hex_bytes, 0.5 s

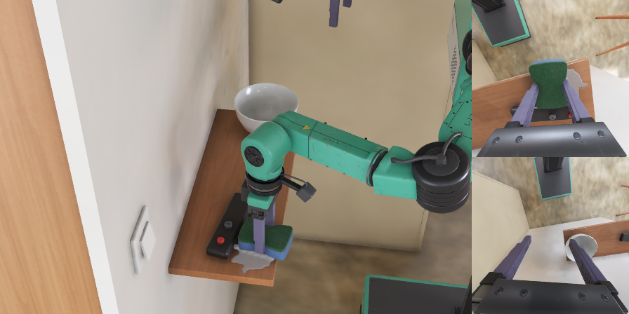R 212 824 1411, 0 100 0, -42 0 -91, 80. L 36 1057 968, 1 100 0, -35 0 -94, 47. Camera 2027, -1 66 75, 100 2 0

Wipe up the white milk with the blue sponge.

7FB7FF8018008008000007E9A367FA8008008006D2
